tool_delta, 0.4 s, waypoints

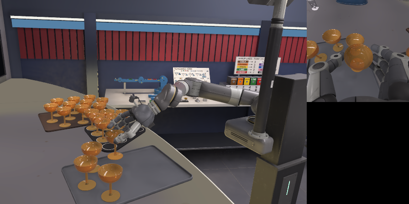R -136 428 948, -79 58 -21, -25 1 97, 77, tips 0 -49 176, 30 45 178, 0 51 178, -30 45 178. Base. Camera 575, 1 29 96, 100 -3 0

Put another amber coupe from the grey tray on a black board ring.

R495570494471500519486t500503500i500501500m500495500r500501500 B500500500
